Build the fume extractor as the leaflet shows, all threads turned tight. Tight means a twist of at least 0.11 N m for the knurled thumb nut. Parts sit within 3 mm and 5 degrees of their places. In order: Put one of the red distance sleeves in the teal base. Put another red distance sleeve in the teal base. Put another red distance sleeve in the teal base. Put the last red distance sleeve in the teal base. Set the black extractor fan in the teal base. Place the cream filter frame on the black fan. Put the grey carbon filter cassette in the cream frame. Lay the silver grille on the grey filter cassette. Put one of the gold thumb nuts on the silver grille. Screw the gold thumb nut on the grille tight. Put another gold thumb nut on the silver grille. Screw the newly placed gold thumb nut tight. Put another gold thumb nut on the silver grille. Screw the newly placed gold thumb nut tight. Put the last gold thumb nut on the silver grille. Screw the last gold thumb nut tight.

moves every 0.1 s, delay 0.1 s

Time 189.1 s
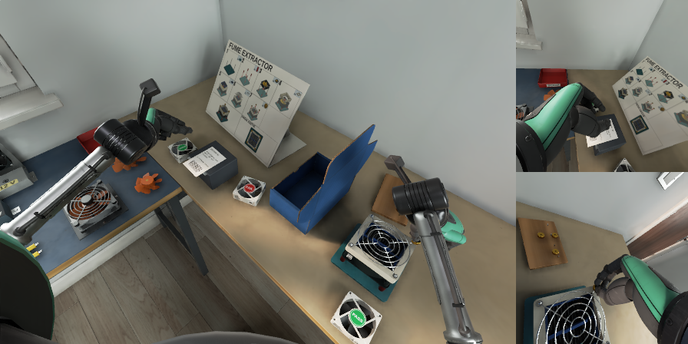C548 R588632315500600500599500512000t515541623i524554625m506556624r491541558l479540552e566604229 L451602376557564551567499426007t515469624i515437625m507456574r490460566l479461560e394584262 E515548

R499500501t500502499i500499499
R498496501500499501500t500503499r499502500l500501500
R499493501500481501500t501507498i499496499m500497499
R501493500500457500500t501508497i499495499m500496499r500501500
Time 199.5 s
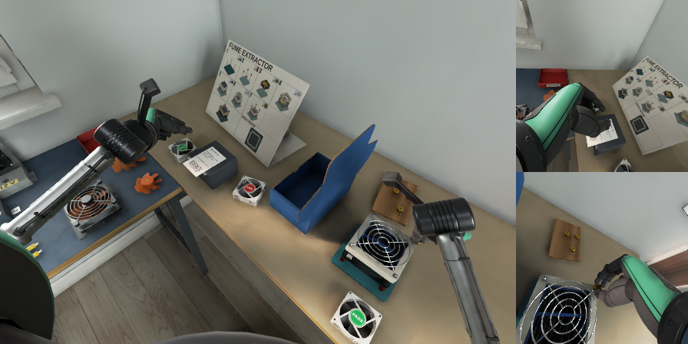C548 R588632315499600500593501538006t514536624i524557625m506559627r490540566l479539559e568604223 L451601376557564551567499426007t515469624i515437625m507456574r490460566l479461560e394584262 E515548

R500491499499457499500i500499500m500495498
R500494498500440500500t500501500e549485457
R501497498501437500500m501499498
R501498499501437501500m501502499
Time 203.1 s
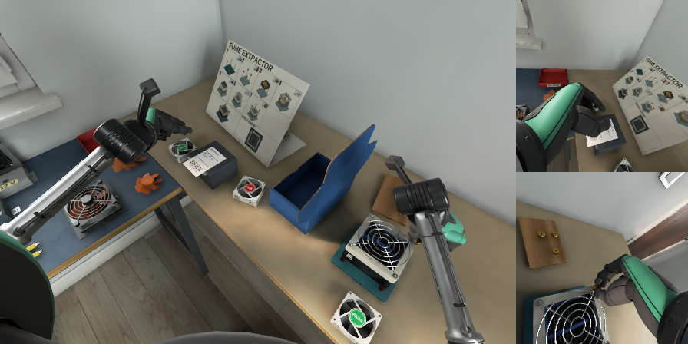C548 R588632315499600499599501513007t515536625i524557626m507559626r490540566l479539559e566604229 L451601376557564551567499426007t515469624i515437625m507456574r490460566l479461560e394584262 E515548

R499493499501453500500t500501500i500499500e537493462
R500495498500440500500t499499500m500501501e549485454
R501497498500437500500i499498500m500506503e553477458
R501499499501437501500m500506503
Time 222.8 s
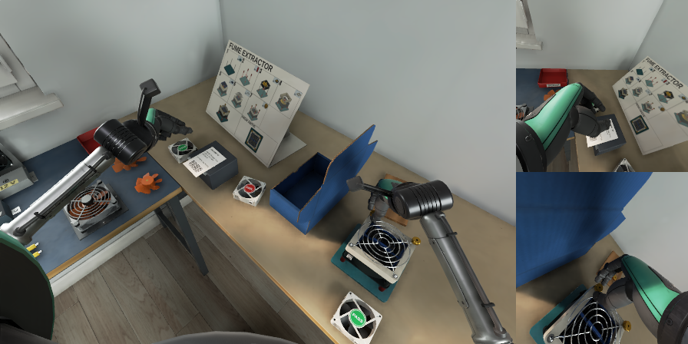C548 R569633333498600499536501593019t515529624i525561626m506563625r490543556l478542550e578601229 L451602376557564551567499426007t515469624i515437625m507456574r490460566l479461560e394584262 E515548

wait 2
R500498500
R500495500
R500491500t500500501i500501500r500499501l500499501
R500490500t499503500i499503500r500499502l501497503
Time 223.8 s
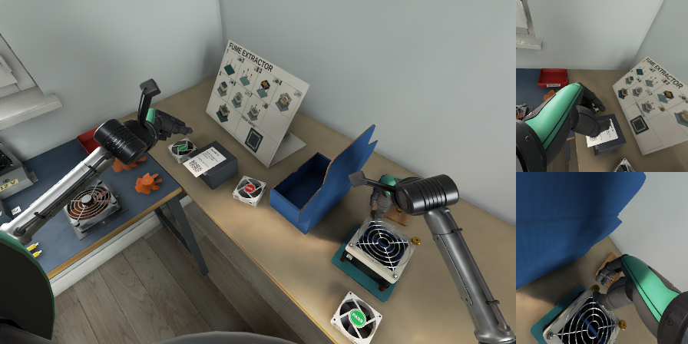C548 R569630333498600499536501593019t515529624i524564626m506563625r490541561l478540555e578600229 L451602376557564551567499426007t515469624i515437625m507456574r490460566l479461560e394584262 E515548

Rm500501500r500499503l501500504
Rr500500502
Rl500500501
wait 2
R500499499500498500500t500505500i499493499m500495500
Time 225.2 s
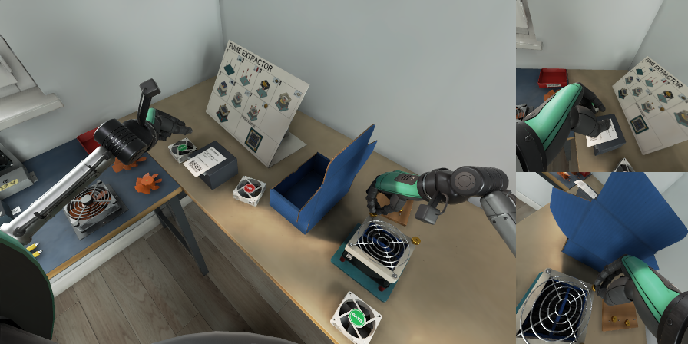C548 R569629332500600499431501573000t516542623i523554625m506554624r490540565l479539559e596589233 L451602376557564551567499426007t515469624i515437625m507456574r490460566l479461560e394584262 E515548

R500499502500437501500
R500503502500436501500
R500507501500444501500m500501500
R500507500500486501500t500499500
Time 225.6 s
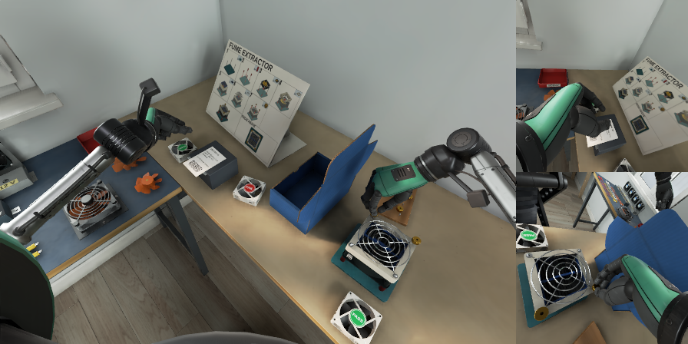C548 R569630333499600501400499493003t515538624i524556625m507556625r490540566l479539559e594580253 L451601376557564551567499426007t515469624i515437625m507456574r490460566l479461560e394584262 E515548

R500506499499532500500
R501506497499558499500
R502505496499559500500m500502502
R501504497499539501500
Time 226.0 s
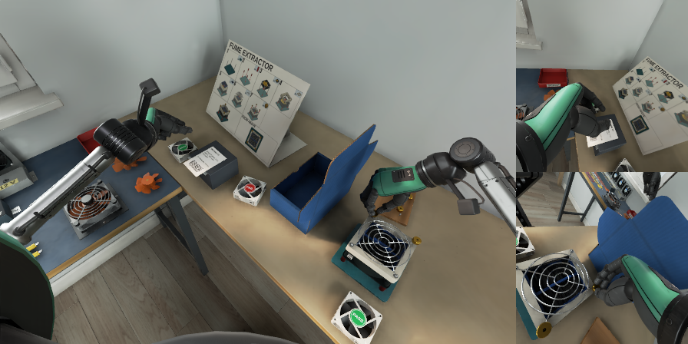C548 R569631334500600501406499533003t514537624i524556625m506555624r490540566l479539559e596583249 L451601376557564551567499426007t515469624i515437625m507456574r490460566l479461560e395584262 E515548

Rt502499500m500502502
R500505499499504500500t501500500m500502502
R501505499m500502503
Rm500503503
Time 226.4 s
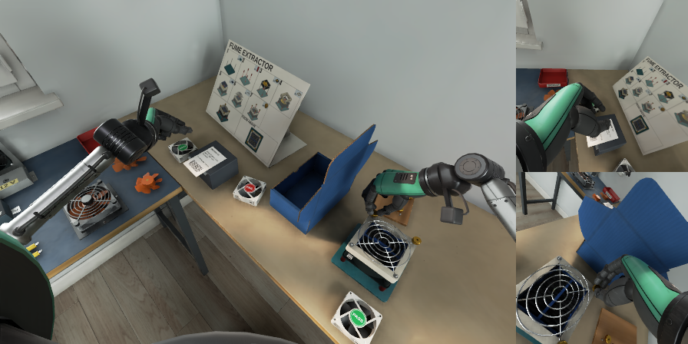C548 R569631333499600501416499554004t515537624i524556625m506555624r490540566l479539559e598586240 L451602376557564551567499426007t515469624i515437625m507456574r490460566l479461560e395584262 E515548

Rm500504503
R501506499499508500500m500504503
R501506499499530499500m500504503
R501507498498551499500m500505503e493516466
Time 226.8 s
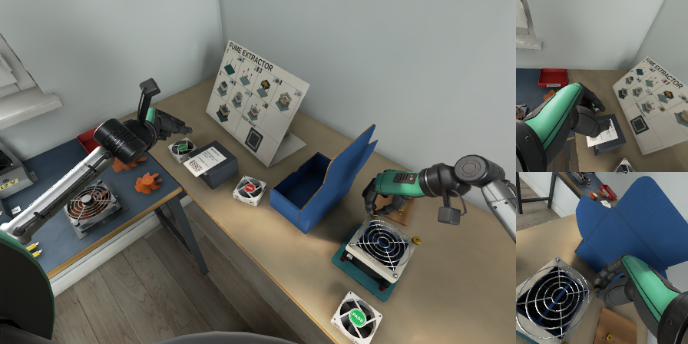C548 R569631333499600501421498561003t515537624i524556625m506554624r490540566l479539559e598586239 L451601376557564551567499426007t515469624i515437625m507456574r490460566l479461560e395584262 E515548

R501507498499562500500e482522467
R500506498499564501500m501506503e470526477
R499504498499564501500m501506504e459527489
R499501499499550500500m501506504
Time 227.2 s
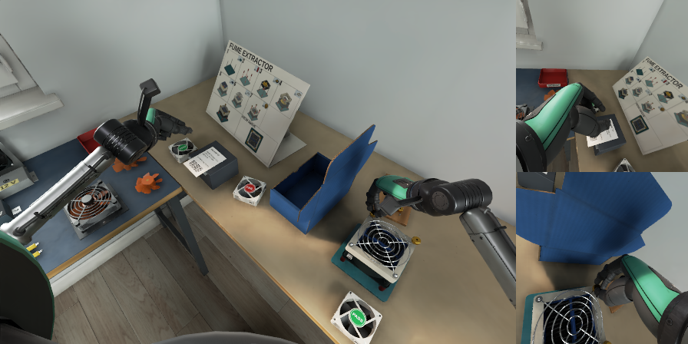C548 R569631333499600500492500600003t515537624i524556625m506556625r490540566l479539559e592594228 L451601376557564551567499426007t515469624i515437625m507456574r490460566l479461560e395584262 E515548

R499497499499505500500
R500495499499462500500
R503495500500442500500
R504497500501438501500m500498498e533474517
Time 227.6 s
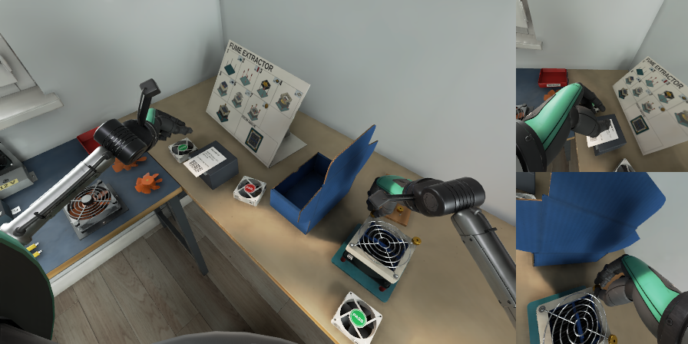C548 R569630332500600499486501599006t515537624i524556625m507561628r490540566l479539559e589595228 L451602376557564551567499426007t515469624i515437625m507456574r490460566l479461560e395584262 E515548

R503498500501437502500m499496497e519478528
R501498501501437502500
R500498502501437501500m500498499
R499500502500437501500
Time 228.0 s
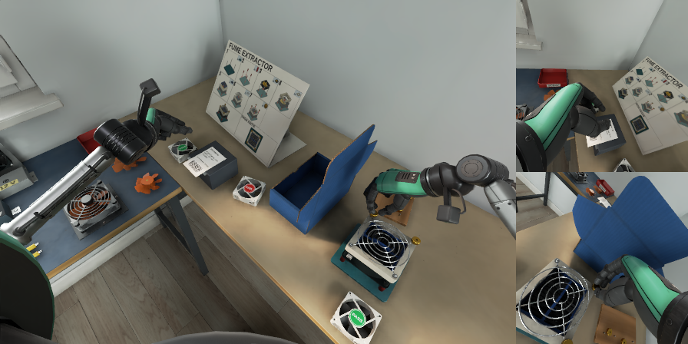C548 R569630333500600500414500552004t515537624i524556625m506557626r490540566l479539559e598586238 L451602376557564551567499426007t515469624i515437625m507456574r490460566l479461560e394584262 E515548

R500504501500437501500
R500507501500451501500
R500507500500496500500
R500506499499539499500
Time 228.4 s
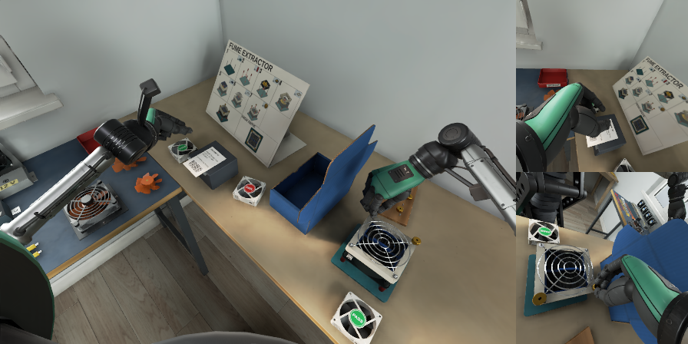C548 R569631333498600501402499481003t515537624i524556625m507555624r490540566l479539559e592578259 L451602376557564551567499426007t515469624i515437625m507456574r490460566l479461560e395584262 E515548

R502506497499560500500
R502506497499563500500m500503502
R501506497499563500500
R500506497499562500500e498518455
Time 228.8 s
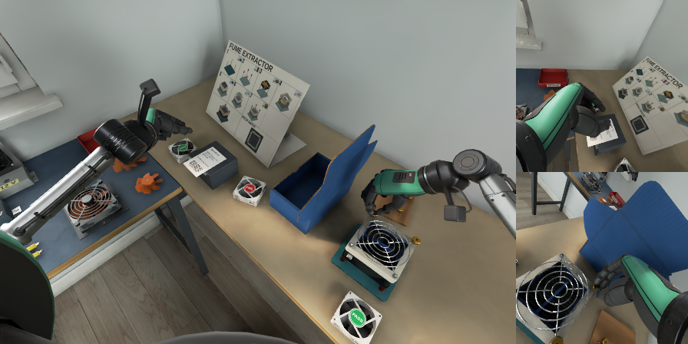C548 R569631334500600500418500557003t515537624i524556625m506555624r490540566l479539559e597585243 L451602376557564551567499426007t515469624i515437625m507456574r490460566l479461560e394584262 E515548

R499506497499561501500i499500500m500503503e487521465
R498505498499561501500e475525476
R498504498499562501500m500504503e462527487
R498502498500555500500t501500501m500504504
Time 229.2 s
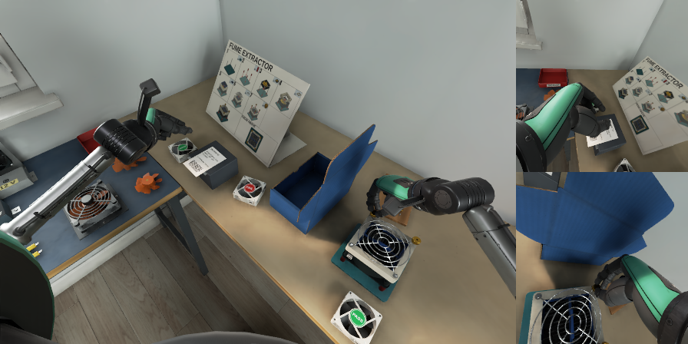C548 R569631333499600500488500599003t515538624i523556625m506555624r490540566l479539559e593592229 L451601376557564551567499426007t515469624i515437625m507456574r490460566l479461560e394584262 E515548

R499497498500515500500m500505504
R499494499500470500500i501500500
R502495500500444500500m501503502
R504497500500438501500t500500499m501499498e535472515
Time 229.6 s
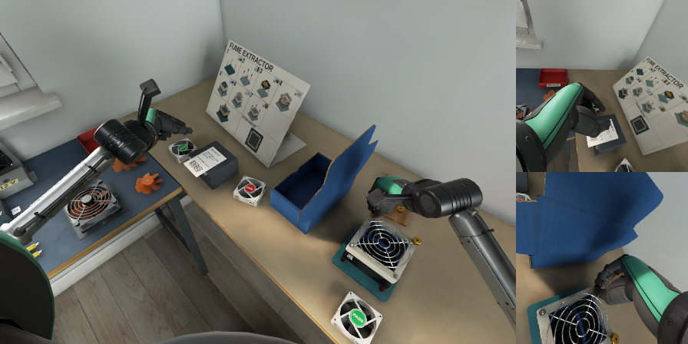C548 R569630333500600499491501600005t515537625i524556625m506559628r490540566l479539559e589595227 L451602376557564551567499426007t515469624i515437625m507456574r490460566l479461560e395584262 E515548

R503498500500437501500m500497497e521477526
R501497501501437501500
R500497502501437501500
R500499502501437502500
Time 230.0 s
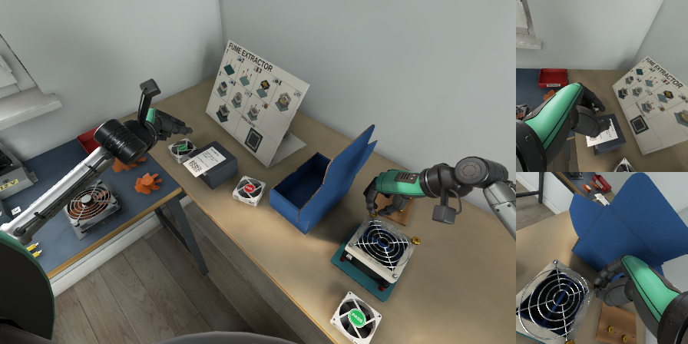C548 R569630333501600500417501556004t515537624i524556625m506557625r490540566l479539559e598586237 L451602376557564551567499426007t515469624i515437625m507456574r490460566l479461560e394584262 E515548

R500504501500437502500
R500507501500445501500
R500507500500486500500
R500506499499531499500
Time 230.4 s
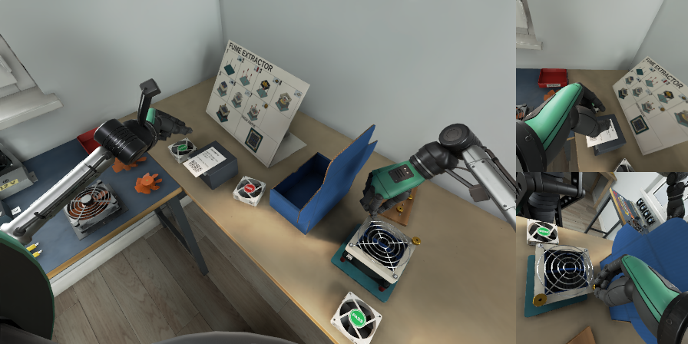C548 R569631333498600501402499480004t515537624i524556625m506556624r490540566l479539559e593578258 L451602376557564551567499426007t515469624i515437625m507456574r490460566l479461560e394584262 E515548

R501506497499557500500
R502506497499563500500t500503499i499499500m500501501
R501505497499563500500t501509497i499497499m500498500r500500497l500500498
R500505497499562500500t502515495i499494498m500495499l501500497
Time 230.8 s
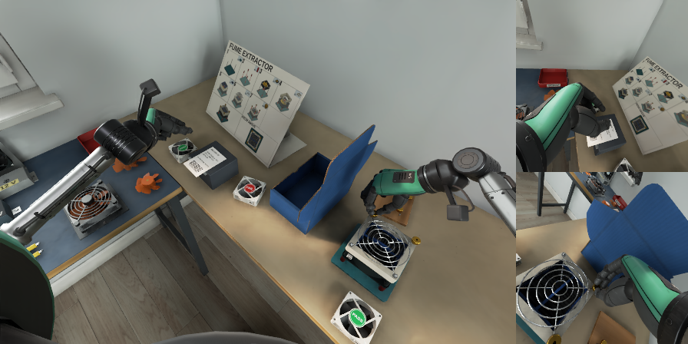C548 R569632334499600500415499553002t515538624i523555625m506556624r490540566l479539559e598584244 L451602376557564551567499426007t515469624i515437625m507456574r490460566l479461560e394584262 E515548

R499506498500561500500t502513495i499493497m500495498r500500497e491519462
R499505498500561500500t502511496i499495498m500497499r500500497l501501497e477525473
R499504499500562501500t502508497i499496499m500498500
R499501500500560501500t503506498i499497499m500501500r499500497l500500498
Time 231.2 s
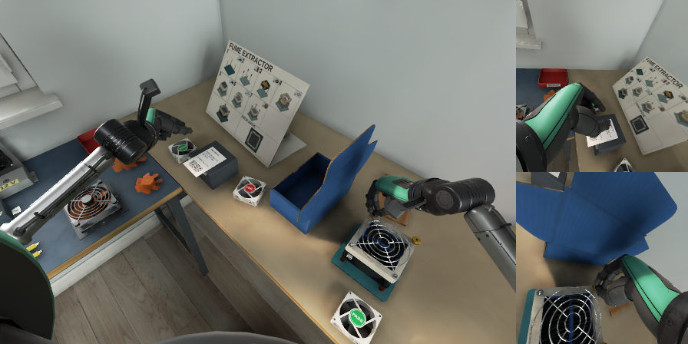C548 R569632333499600500484500599000t513542623i524554625m506552623r491540562l479540555e595591229 L451602376557564551567499426007t515469624i515437625m507456574r490460566l479461560e395584262 E515548

R499497500500524500500t503503499i499498499m500502501r499500497l500500498
R500493500500477500500t502501500i499499500m500502501l500500498
R502492500500447500500r500501498l500501498
R504494499501439500500t500495502i501503501m500502502r500500506l500499506
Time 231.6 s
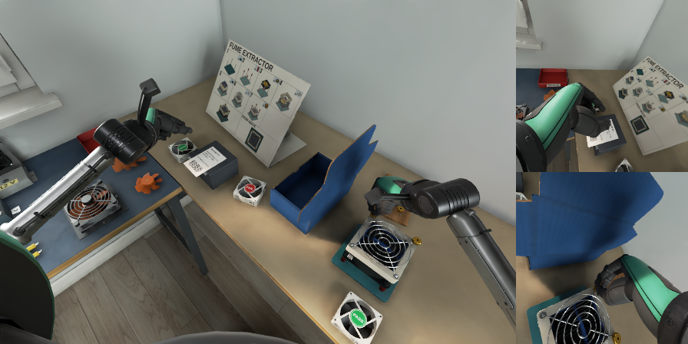C548 R569630333499600499494501600000t515543623i523554625m506554624r490540559l479540553e590595227 L451602376557564551567499426007t515469624i515437625m507456574r490460566l479461560e395584262 E515548

R503497500501438501500t500495502e522476523
R501498501501437501500
R499498502500436501500r500500502
R500498502500437501500r500500501
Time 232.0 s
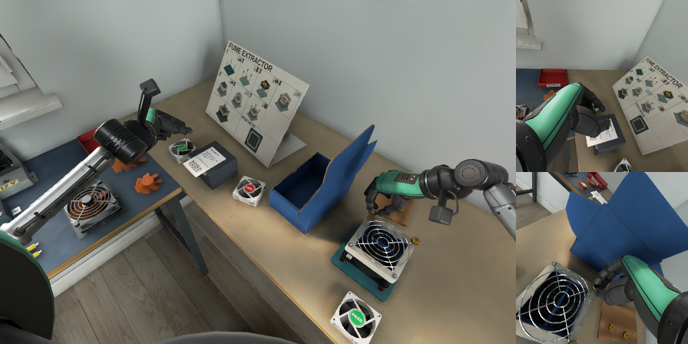C548 R569630333500600500419500559003t515538624i524556625m506556626r490540565l478539559e599585236 L451602376557564551567499426007t515469624i515437625m507456574r490460566l479461560e394584262 E515548

R500502502500437502500r500500501
R500507501500440501500
R499507500500476501500
R500506499500524500500
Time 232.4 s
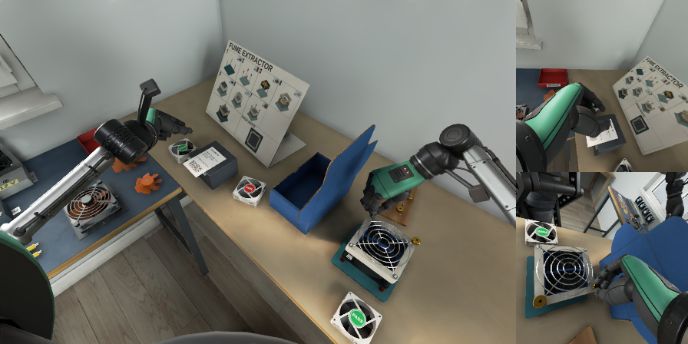C548 R569631333499600501402499480003t515538625i524556625m506555625r490540566l478539559e593577258 L451602376557564551567499426007t515469624i515437625m507456574r490460566l479461560e394584262 E515548

R501506497499555499500m500502501
R502506497499563500500m500503502
R501506497499563500500m501504502
R500506498499562500500t501500500
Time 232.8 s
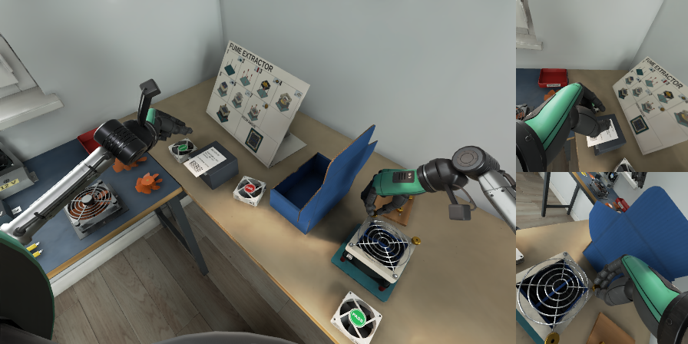C548 R569632334499600501413499549003t514537625i524556625m506555624r490540566l479539559e598583245 L451602376557564551567499426007t515469624i515437625m507456574r490460566l479461560e395584262 E515548

R499506498499561501500e494518462
R499505498500561501500t502500500m500504503e481523472
R498505498500562500500i499500500e468528483
R498505498499563500500m500504504
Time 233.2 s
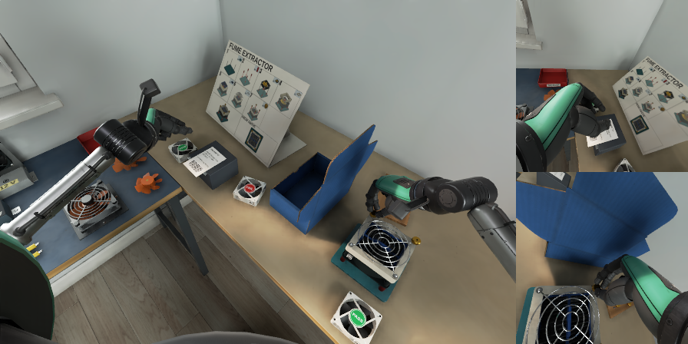C548 R569632333499600500480500598003t514538624i524556625m506555624r490540566l479539559e597590229 L451602376557564551567499426007t515469624i515437625m507456574r490460566l479461560e395584262 E515548

R498505499500548501500
R498505499500525501500m501505504
hold
hold
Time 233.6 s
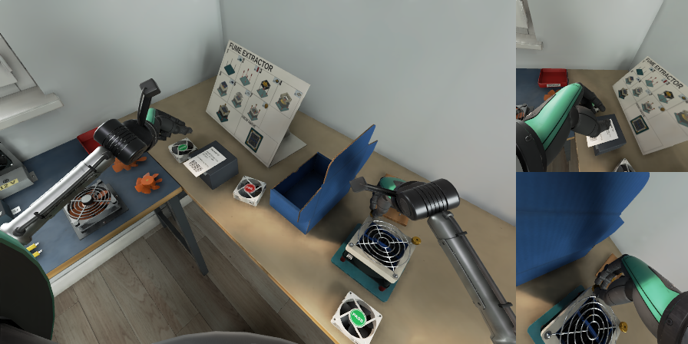C548 R569631333499600501533500594003t516537624i523556625m506555625r490540566l479539559e584598228 L451602376557564551567499426007t515469624i515437625m507456574r490460566l479461560e395584262 E515548

R499505499m500506503
R498501499
R497496499499496500500t499500500
R498495500499476500500m501505503
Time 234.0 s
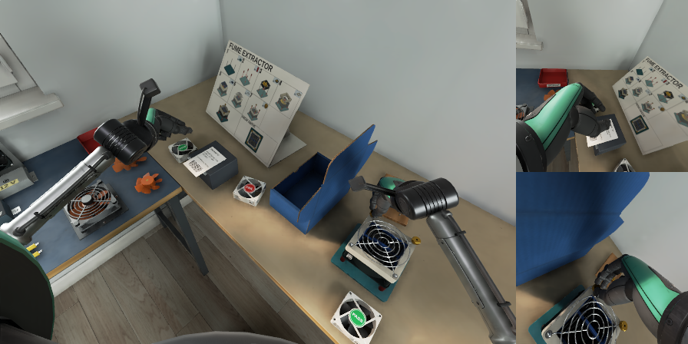C548 R569631333499600500533500594004t516537625i523556625m506557626r490540566l479539559e584598229 L451602376557564551567499426007t515469624i515437625m507456574r490460566l479461560e395584262 E515548

R500495500500453501500
R502496500501441501500m500497499
R503497500501440501500m499496498
R502498501501441501500m499496498e519478523
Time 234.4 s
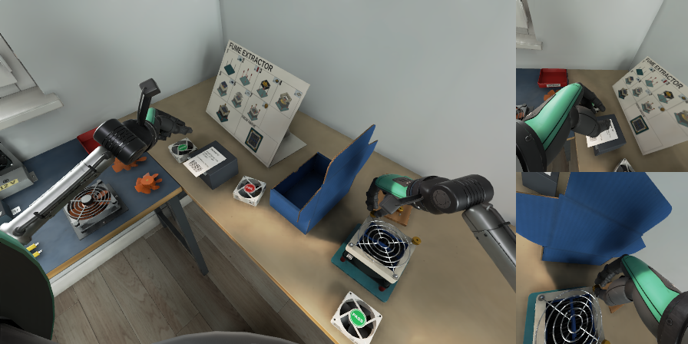C548 R568630333500600499469501595005t515537625i523556625m507559627r490540566l479539559e595591229 L451601376557564551567499426007t515469624i515437625m507456574r490460566l479461560e394584262 E515548

R501498501501440501500
R500498501500439502500m500499499
R500498502500438501500
R500502502500437501500i501500500
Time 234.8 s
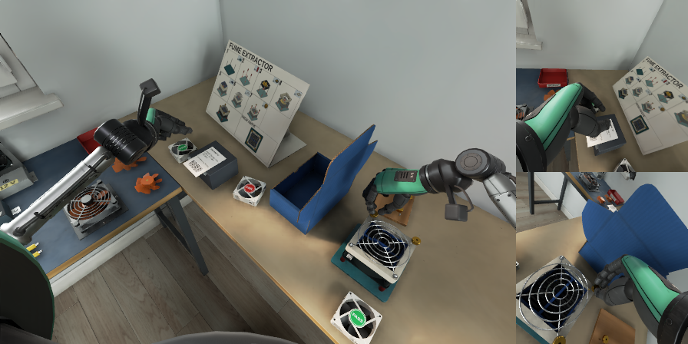C548 R569630333500600500408500540004t515537625i523556625m506556625r490540566l479539559e600583241 L451602376557564551567499426007t515469624i515437625m507456574r490460566l479461560e395584262 E515548

R500507501500440501500
R499508500500477501500
R499506499500524500500
R501505497499554499500
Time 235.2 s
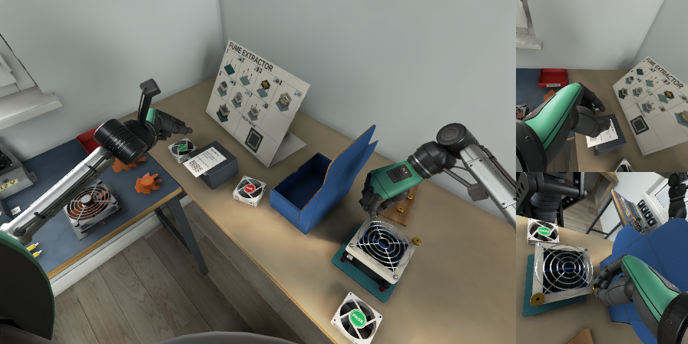C549 R569632333499600501401499488003t515538624i524556625m506556625r490540566l479539559e593577259 L451602376557564551567499426007t515469624i515437625m507456574r490460566l479461560e395584261 E515548

R501505496499562500500
R500504497500563501500t503499500i499500500
R499504498500562501500
R498504498499560501500t505497501e495517463
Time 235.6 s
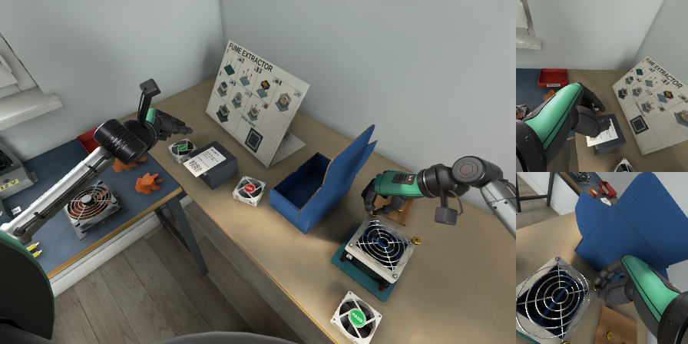C548 R569632333500600500426500567003t512539624i524556625m506557626r490540566l479539559e599584239 L451602376557564551567499426007t515469624i515437625m507456574r490460566l479461560e394584262 E515548

R498504498499559501500e483522473
R497503498500560500500t505497501e470527483
R497501499500562500500t505497501
R497497499500537500500t505497501
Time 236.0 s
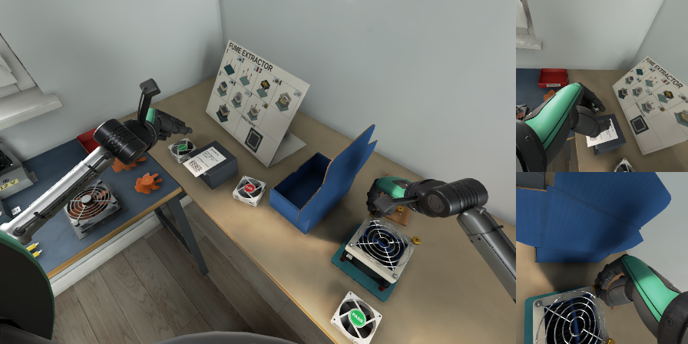C548 R569632333499600499499501600004t514538624i523556625m506557626r490540566l479539559e594592228 L451601376557564551567499426007t515469624i515437625m507456574r490460566l479461560e394584262 E515548

R498493499500490500500t504498501i501500500
R499491500500454500500t500500501m501496498
R502493499501442500500t498501500
R503497500501440501500t497502500m500499500
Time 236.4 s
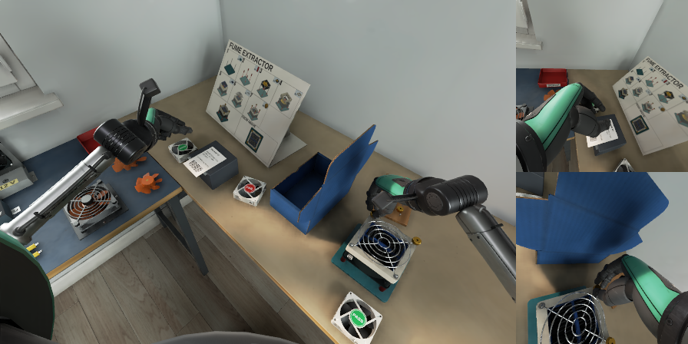C548 R568630333500600499480501598005t518536625i524556625m507556625r490540566l479539559e594592228 L451602376557564551567499426007t515469624i515437625m507456574r490460566l479461560e395584262 E515548

R502499501501440501500t498501499e512481527
R501498502501440501500
R499498502500438502500m500501500
R500500501500437501500
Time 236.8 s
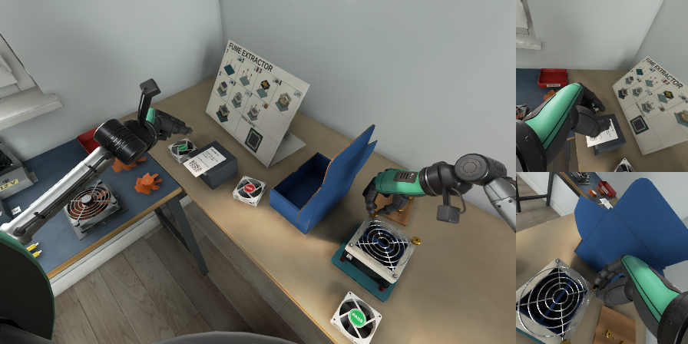C548 R569630333500600500413500550004t515537624i524556625m506556625r490540566l479539559e600583239 L451602376557564551567499426007t515469624i515437625m507456574r490460566l479461560e394584262 E515548

R500505501500437501500
R500508501500455501500
R500507500500501500500
R500506498499542499500
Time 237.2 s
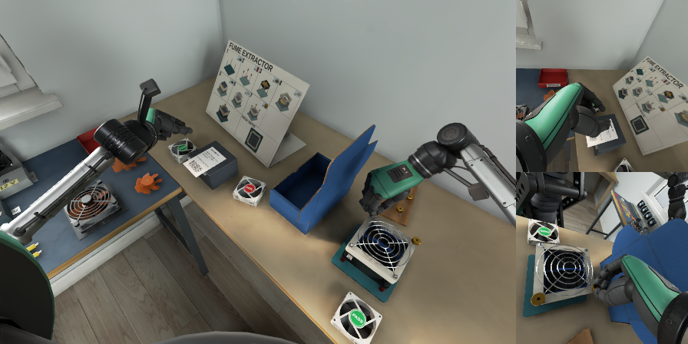C548 R569631333498600500402498481004t515537624i524556625m507556625r490540566l479539559e593576259 L451602376557564551567499426007t515469624i515437625m507456574r490460566l479461560e395584261 E515548

R501504497499560499500
R501504497500563500500i499500500
R500504498500563501500
R498504498500561501500t503499501e493523456
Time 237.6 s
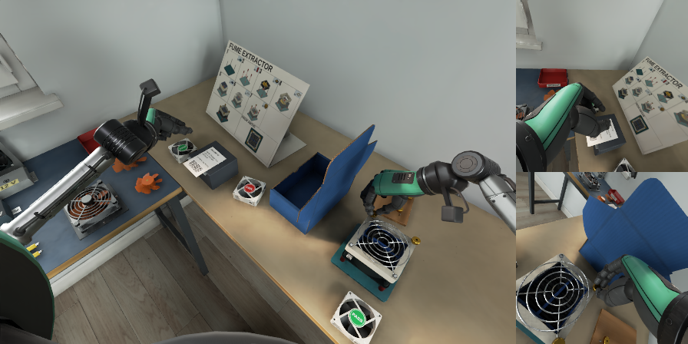C548 R569632333500600500419500558003t513538623i524556625m507558625r490540566l479539559e599583242 L451602376557564551567499426007t515469624i515437625m507456574r490460566l479461560e394584262 E515548

R497503498500560500500m500498500e479528466
R498503498500561500500t504498501
R497502499500563500500t505498502
R497499499500553501500m499498499
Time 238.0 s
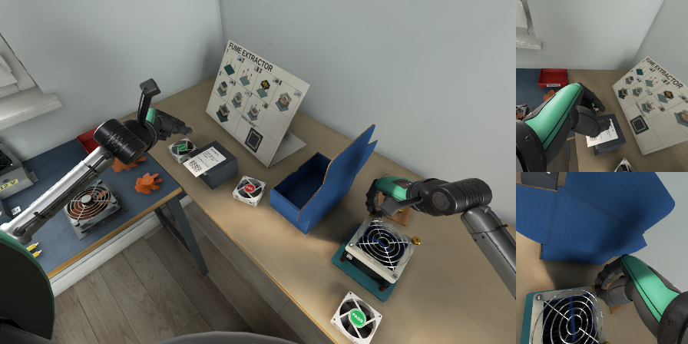C548 R569632333499600500490500600003t513538624i523556625m507557626r490540566l479539559e594592228 L451602376557564551567499426007t515469624i515437625m507456574r490460566l479461560e394584262 E515548

R498495499500510501500t505497501
R499492499500466500500m500496498
R502493499501443499500t500500499m500495498
R503496500501438500500t498501499m500498499e531473515
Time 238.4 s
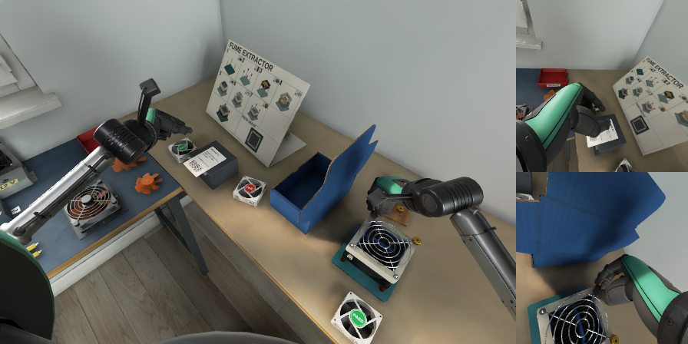C548 R568630332499600499488501599005t518536625i523556625m506556625r490540566l479539559e591594228 L451602376557564551567499426007t515469624i515437625m507456574r490460566l479461560e395584262 E515548

R503498501501437501500m500501500e517479527
R501497502501437502500t498501500
R500498502501437501500
R500499502500437501500
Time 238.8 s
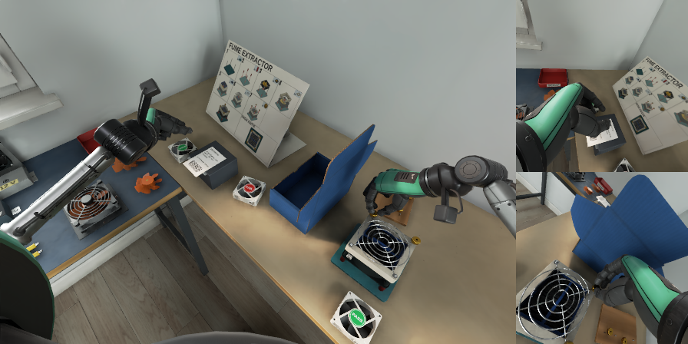C548 R569629333500600500416500554004t515537624i523556625m506556625r490540566l479539559e599585238 L451602376557564551567499426007t515469624i515437625m507456574r490460566l479461560e394584262 E515548

R500504501500436501500
R500507501500448501500
R499507500500491500500
R500506499499535499500
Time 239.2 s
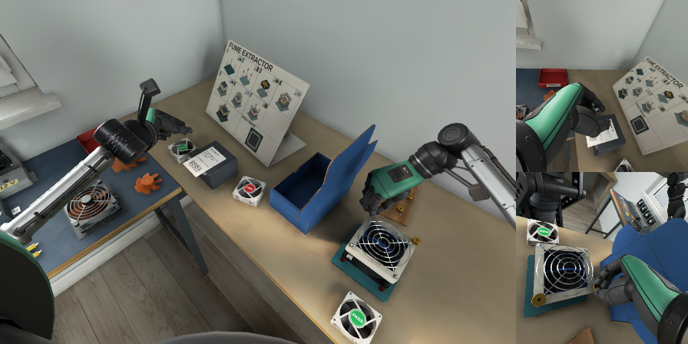C548 R569631333498600501402498480003t515538624i523556625m506556624r490540566l479539559e593577259 L451602376557564551567499426007t515469624i515437625m507456574r490460566l479461560e394584262 E515548

R501505497499558500500
R501504497500563500500t501499500i501501500
R500504497500563500500i501501501
R499504498500562501500t503498501
